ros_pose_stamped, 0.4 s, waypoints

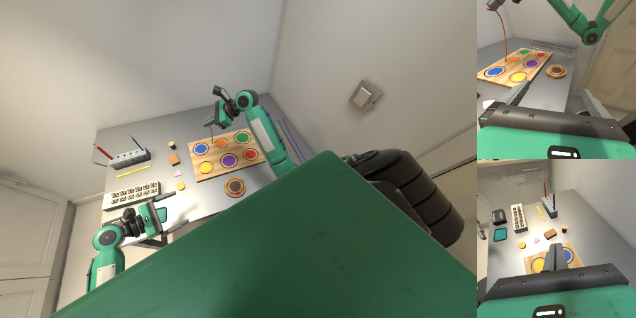R 610 -180 1062, 47 67 -58, 87 -47 15, 2. L 380 63 943, 5 -95 -32, -99 -1 -12, 110. Base. Camera 114 -37 1545, 47 -29 -84, -52 -85 0
right_pose: {position: {x: 0.6105, y: -0.1795, z: 1.0617}, orientation: {x: -0.745, y: -0.483, z: -0.425, w: 0.174}}
right_gripper: {position: 0.0019}
left_pose: {position: {x: 0.3800, y: 0.0631, z: 0.9435}, orientation: {x: 0.551, y: -0.597, z: 0.447, w: 0.374}}
left_gripper: {position: 0.1100}
base: {forward: 0.0000, left: 0.0000, turn_left: 0.000}

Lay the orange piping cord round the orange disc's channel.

right_pose: {position: {x: 0.5887, y: -0.2296, z: 1.0369}, orientation: {x: -0.748, y: -0.487, z: -0.414, w: 0.177}}
right_gripper: {position: 0.0027}
left_pose: {position: {x: 0.3798, y: 0.0628, z: 0.9435}, orientation: {x: 0.550, y: -0.598, z: 0.447, w: 0.374}}
